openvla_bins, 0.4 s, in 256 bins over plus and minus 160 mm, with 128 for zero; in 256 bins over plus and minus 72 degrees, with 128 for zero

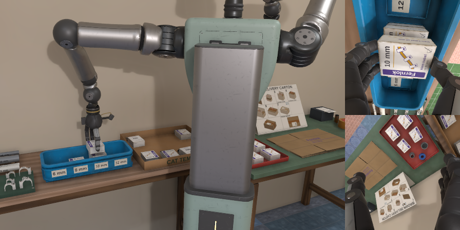R 462 -276 1559, -2 95 30, -98 -8 20, 126, tips 0 -75 145, 23 74 147, 0 74 147, -23 74 147. L -358 130 1470, -2 95 32, 43 30 -85, 80, tips 0 53 145, 23 -44 147, 0 -44 147, -23 -44 147. Base. Camera 1488, 2 -95 -30

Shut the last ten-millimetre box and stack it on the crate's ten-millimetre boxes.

128 128 128 128 128 128 255 128 128 128 128 128 128 128 128 128 128 128 128 132 136 133 128 128 128 166 128 134 128 128 124 128 128 124 128 128 124 128 128 128 128
